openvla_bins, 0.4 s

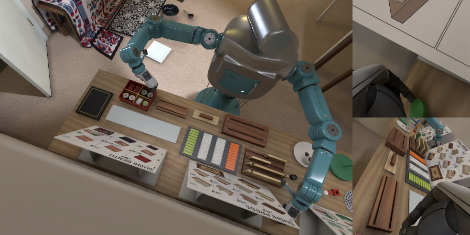R -130 -146 953, -7 38 92, 72 65 -22, 0, tips 15 39 124, 17 51 125, 7 43 71. L 506 473 872, 14 49 86, 52 -78 35, 19, tips 15 -23 124, 15 -71 125, 6 -43 72. Base. Camera 969, 7 -38 -92

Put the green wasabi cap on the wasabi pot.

128 128 128 128 128 128 0 128 128 128 128 128 128 128 128 128 138 102 91 128 128 128 43 128 128 128 128 128 128 128 128 128 128 128 128
